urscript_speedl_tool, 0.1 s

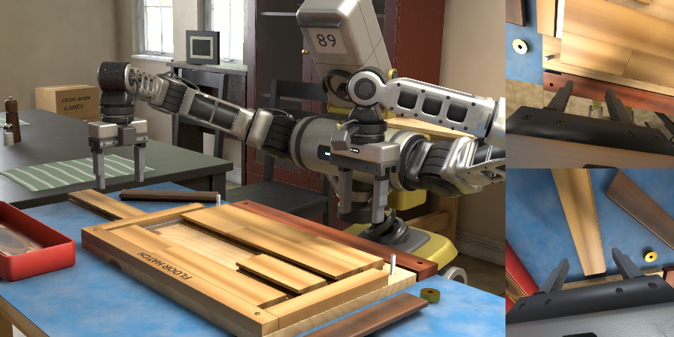R -269 345 1332, 0 100 0, 75 0 66, 80. L 185 331 1080, 0 100 0, -66 0 76, 60. Base. Camera 1287, 0 23 97, 100 -1 0

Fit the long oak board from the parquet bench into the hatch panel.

speedl(in_tool([0.085, -0.006, 0.070, 0.00, 0.00, 0.00]), a=5) # right
rq_move(71) # right
speedl(in_tool([0.000, 0.000, 0.000, 0.00, 0.00, 0.00]), a=5) # left
rq_move(116) # left
set_base([0.000, 0.000, 0.00])
